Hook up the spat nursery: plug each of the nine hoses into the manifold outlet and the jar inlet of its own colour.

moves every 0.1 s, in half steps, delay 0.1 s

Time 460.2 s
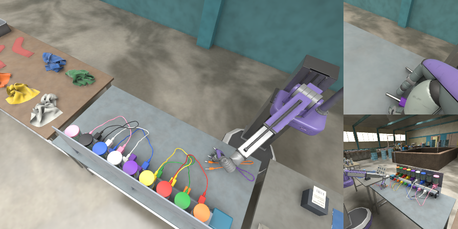C556 R591825381459591510538507592006t515528622i516562622m507536586r491531578l482532570e623771364

Ri501496499
hold
hold
Ri499505501
hold
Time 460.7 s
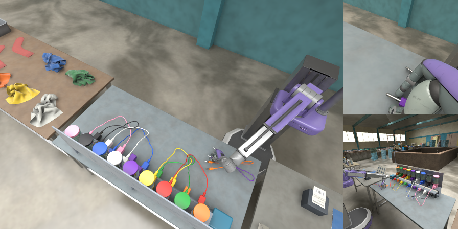C556 R591825381459591510538507592004t515528622i517558621m507536586r491531578l482532570e623771364

hold
Ri500499500
Ri501497499
Ri501496499
hold
Ri499505501
hold
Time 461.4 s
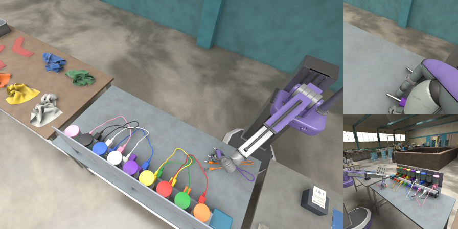C556 R591825381459591510538507592004t515528622i517558621m507536586r491531578l482532570e623771364

hold
R502498500t500502500i499505501
R504498500t500510497i500497499m500499499r500500498l501500499
R508498499t502518494i502487497m500498496r500499496l502499497
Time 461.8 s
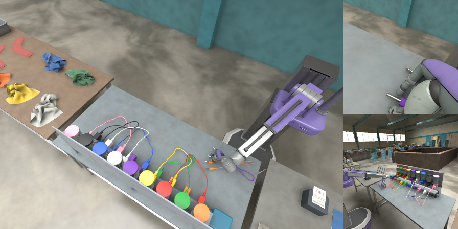C556 R591824381459591510537507592006t515528622i516563622m507536586r491531578l482532570e623771364

R512498497500502498500t502521492i503481494m500498496r500499496l502499496
R516498495t501510496i502490497m500498496r500499496l502499496
R519498494t499502501i500498499m500498496r500499496l502499496
R519500494498502500500t499499502i500502501m500498496r500499496l501499496
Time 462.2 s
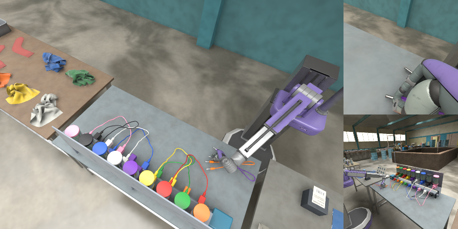C556 R593824381459591510538507592000t517543617i517552620m507534583r492530575l483531566e625771363

R516502495m500499496r500499496l501500497
R512502497t498500501m500499496r500499496
R508502499500500498500t498502501i500499500m500499496r500499496l500501499
Rt497501501i500499500m500500497r500500497
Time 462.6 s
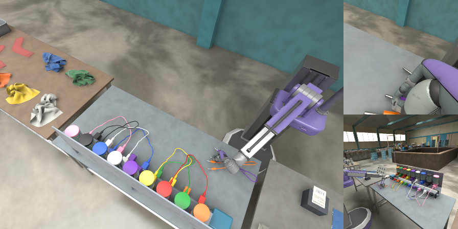C556 R596824379459591510539507592000t518541619i517555621m506533578r492529571l483530562e627770363

Ri499501500m500501500r500501499l500501502
Rt497500500m500501503r500501501l500501503
Rt497500500i499502500m500501504r500501502l500501504
Rm500501504r500501502l500500504
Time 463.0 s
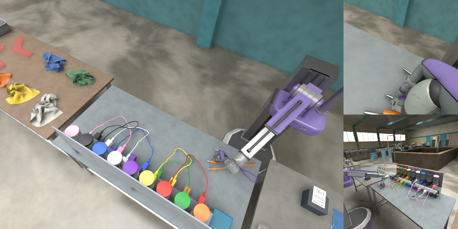C556 R596824379460591510539507592000t517541621i517555621m506533577r492530570l483531562e627770362

Rt498505498i501496499m500501504r500500502l500500504
R502500500500500502500m500501502l501500502
Rt499507498i501494498r500500499
R502500500500500500500
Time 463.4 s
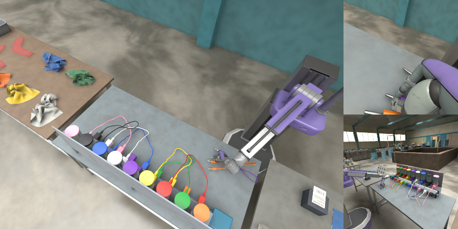C556 R596824379460591510539507592000t517541621i517555621m506534581r492530573l482531566e627771362

R500500502
R500500502500500500500t499507498
hold
Rm500499499
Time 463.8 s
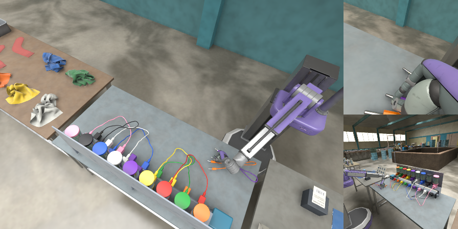C556 R596824379460591510539507592000t517541621i517554620m506535581r492530573l483531565e627770362

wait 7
R500502502500500498500
hold
hold
Rt499508497i500498499
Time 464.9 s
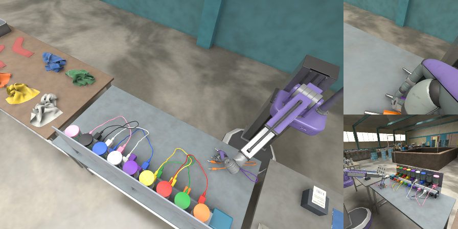C556 R596824379460591510539507592000t517542621i517553620m506534580r492530573l483531565e627770362

hold
hold
R502502500500500502500
hold
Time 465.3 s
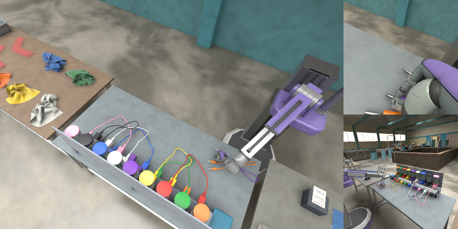C556 R596824379460591510539507592000t517542621i517554620m506534580r492530573l483531565e627770362

hold
R500502502500500498500
hold
hold
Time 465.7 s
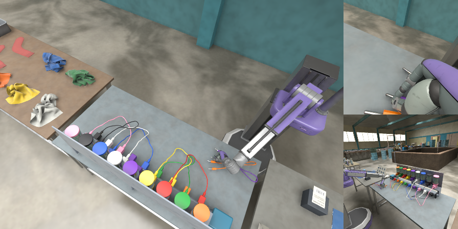C556 R596824379460591510539507592000t517542621i517554620m506534580r492530573l483531565e627771362

hold
R502498502t499503499i500498500r500500499
R502494502t499500500i500499500r500500499
R502490500t500499500i500501500r499500500
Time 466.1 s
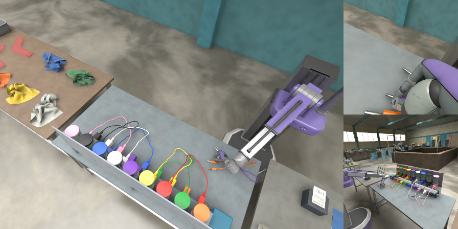C556 R596824379460591510539507592000t517542621i517554620m506534580r492530573l483531565e627770362

R502486500r499500500
R504482498t500499500i500502500r500500499
R510480497t499494500i499508501m500501502r500500501l500500502
R518480496t499490500i499512502m500501503r500501503
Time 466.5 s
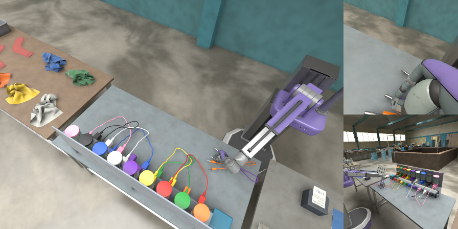C556 R597822379460591510539507592000t517541621i517555620m506534580r492530573l483531565e628768362

R523484494t498489500i498512502m500501503l500501502
R525486492i499508501m500501503r500501503l500501502
R523490492m500501503l500501502
R517492493l500501502
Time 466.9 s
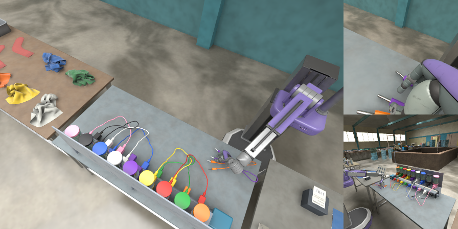C556 R601818377460591510539507592007t516530621i515568622m506535584r492531577l482532568e631766361

R510494497t500499501i500500501m500501502l500501502
R506496499i500499501r499500500
Ri500498500m500500501
Rl500500501
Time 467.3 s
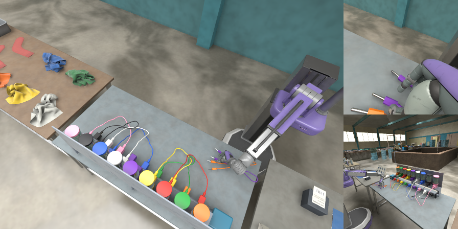C556 R603817376460591510539507592010t515528622i515569623m506536586r492532578l482532570e634765360

hold
hold
R498504504t500502500i500499500
R496508506t500505499i500498500m500500499
R493516507t501512496i501490498m500499497r500499497l501499498
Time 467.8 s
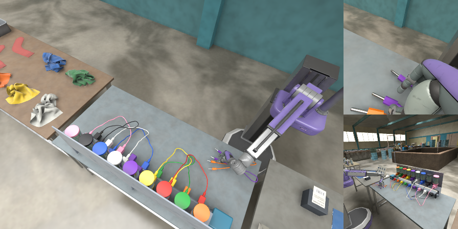C556 R603818376460591510539507592008t515529622i515567623m506536587r491532578l482532570e634765360

R493522507t499500500i500499500m499500500r500499500l501500501
R496526506t500496501m500500501
R498524504r500500501
R500516502
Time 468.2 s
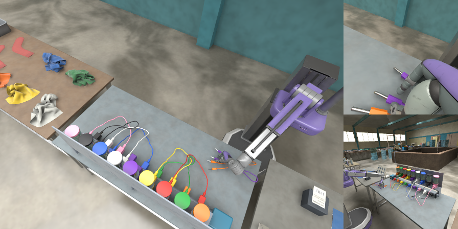C556 R602823378460591510539507592004t515531622i515565623m506536586r491531579l482532570e632768361

R500510500t500499500
Rr500500499
R502502500
hold
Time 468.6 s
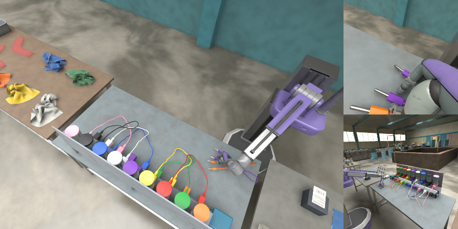C556 R602824377460591510539507592006t515530622i515566623m506536587r491531579l482532571e632771361

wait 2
Rt500503500i500496499
R500500500500500502500t499505500i500495499
Rt500505500i500497500
R500500502498500500500t500504500i500502500
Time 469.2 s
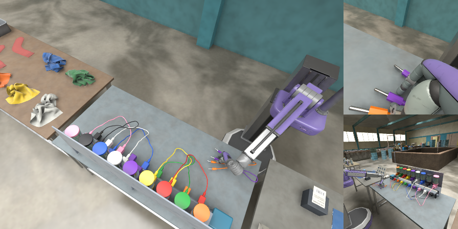C556 R602825377460591510539507592002t515532622i516562622m506536587r491531579l482532571e632771361

Rt500504500i500501500
R500500502500500500500t499504500i500498500
Rt500499500i500501500
Rt500508497i501494499m500500499r500500498l500500499
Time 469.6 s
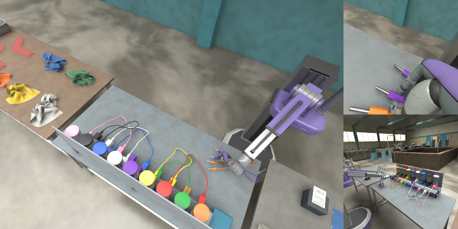C556 R602824377460591510539507592000t516535622i516563622m506536587r491531579l482532571e632771361

Rt501516493i502484496m500498496r500499496l501499497
Rt502523490i503477493r500499496l502499496
Rt501515494i502486496m500498496r500499496l502500496
Rt501509497i501494499m500498496r500499496l502500496
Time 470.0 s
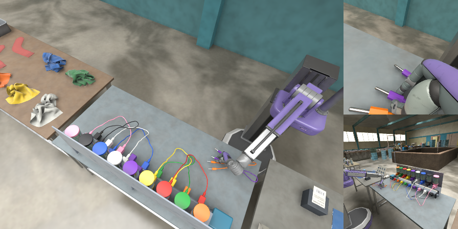C556 R602825377460591510539507592000t516537622i516561622m506535584r491531576l482531568e633771361

Rm500498496r500499496l501499496
Rm500499496r500499496l501499496
Rm500499496r500499496l501499496
Rm500499496r500499496
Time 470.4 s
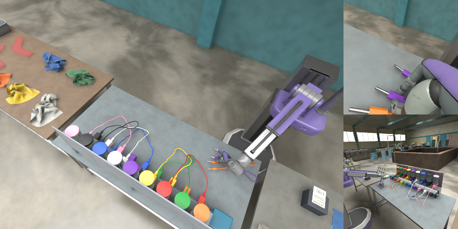C556 R602825377460591510539507592000t516536622i516561622m506532579r491529572l483530562e633771361

Rm500499496r500499496l500500498
Rm500499496r500499496l500501498
hold
Rm500500497r500500496l500501499
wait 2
R500496500t501510496i501492498m500501498r500501497
R500488500l501500500
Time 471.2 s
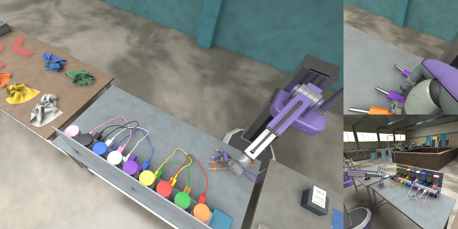C556 R602825377460591510539507592000t516536622i516561622m507531572r492528565l483531557e633771361

R498478496500496500500t501513496i502488497
R499470492500490500500
R497468484500482500500
R498470478500474500500
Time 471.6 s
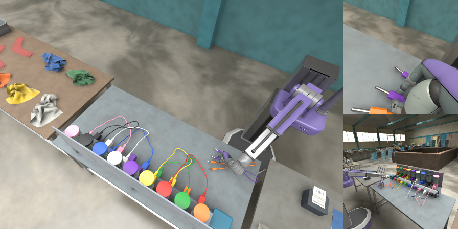C556 R602821376459591509536507593000t515537622i516562622m507532570r492529564l483531556e633768361

R497482470500466500500
R495496467500462500500
R495508469500462500500
R496512476500468500500
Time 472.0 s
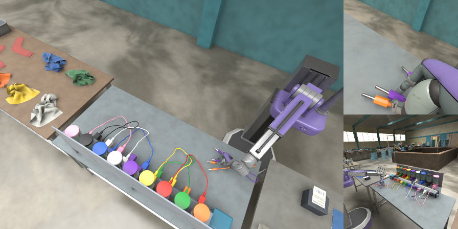C556 R601818370459591500516507598000t515538622i516562622m507532570r492529564l483531556e638765359

R499512484500476500500i502487497
R499508490498484500500
R500504494
R500500498i501488497
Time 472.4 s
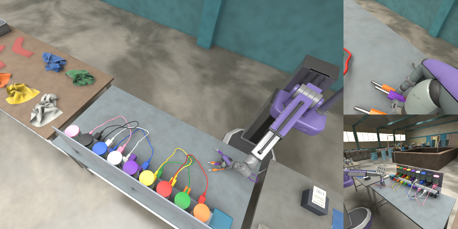C556 R600820366459591493498507600000t515537622i516561622m507532570r492529564l483531556e642767359

Rt502513495
R500498502
hold
hold
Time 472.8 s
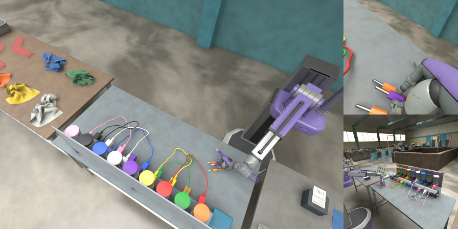C556 R600820366459591492497507600000t515537622i516561622m507532570r492529564l483531556e642767359

R500500500
R500502498
R500506496
R500510494
R500512494
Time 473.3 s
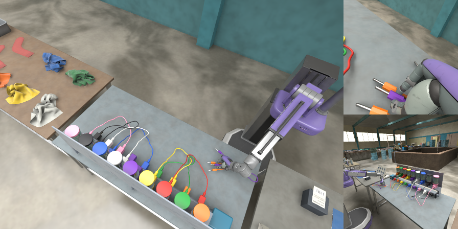C556 R600821365459591492497507600000t515537622i516561622m507532570r492529564l483531556e642767358

R500512494
R502510498
R502506500
hold
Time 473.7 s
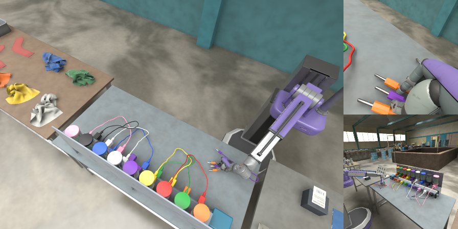C556 R600824364459591492497507600000t515537622i516561622m507532570r492529564l483531556e642770357

R500500502
hold
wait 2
Rt501507498i501494499r500500499
R500498502500500502500t499500500i500501500r500500501
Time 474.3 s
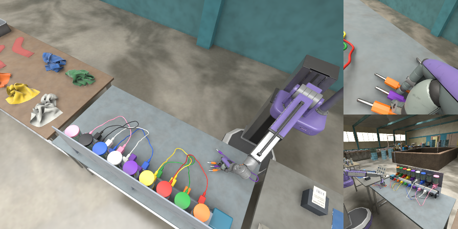C556 R600824364459591492497507600000t515537622i516561622m507532570r492529564l483531556e642770357

R500498500t500499500r499500500
R500498498500500500500r500500499
Rt501499499i500501500r500500499
R500498498500500500500
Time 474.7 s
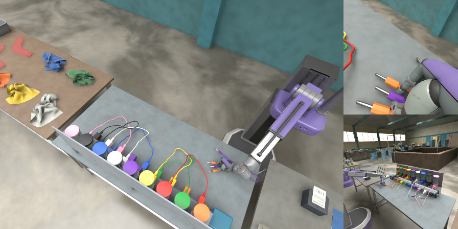C556 R600824363459591492497507600000t515534623i516563622m507532570r492529565l483531556e642770357

R502494498t500495500i499505501m500500501r499500500l500500501
R502490500t500493500i499506501m500500503r500500504l499500505
R500482502500500498500i500504500m500502511r499502509
R500474504500500500500t500497500i500501500m500501507l500501509
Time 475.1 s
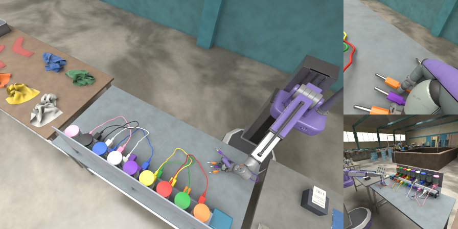C556 R600823363459591492497507600006t515529622i515568623m507532572r492529568l482531559e642770356

R503466512500502504500i500499500m500503510r499502508l500501507
R506464521499506508500m500502507r500501505l500501507
R510468529499508510500m500502507l500501502
R509476533501508512500l500501502
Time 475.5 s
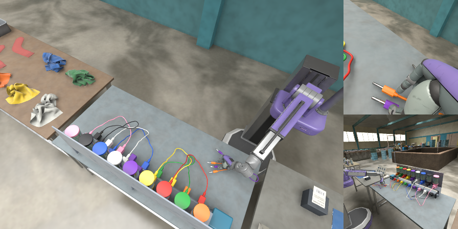C556 R601817366456590493499507600009t515527622i515567623m507535584r491531577l482532568e643765358

R510484529501508512500l500501502
R506490521499506508500l500500503
R503494510500504504500l500500502
hold
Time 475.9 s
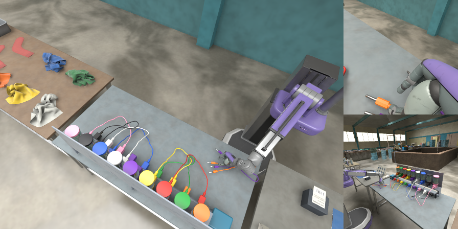C556 R602814371450587495503508600009t515527622i515567623m507536587r491531578l482532570e647763362

R500498502l500500501
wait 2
R494508501500500502500t500503499i500497499
R484516501500502504500t501508498i501492499m500500498r500500498l501500499
R474528500500502506500t500503500i500498500m499500500r500500499l500500501
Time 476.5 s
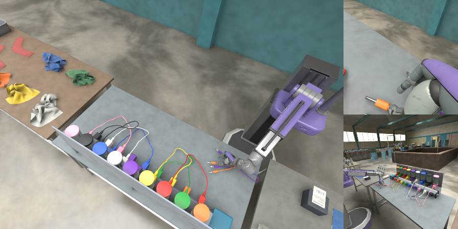C556 R602814371449586496504507600008t515528622i515566623m507536587r491531578l482532570e646764362

R470536500500502506500t500508498i501493499m500500498r500500498l501500499
R474540500501502506500t499497501i499504501m500500501r500500501l500500501
R480536500
R488526501
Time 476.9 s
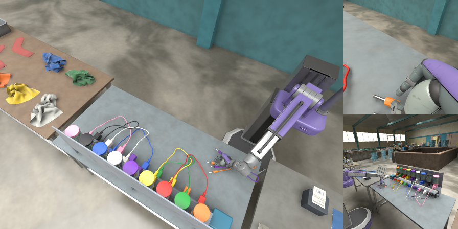C556 R596821371446584497505507600000t515535621i516560622m506536585r491531577l482532569e642771361

R494516501
R500508502
hold
hold
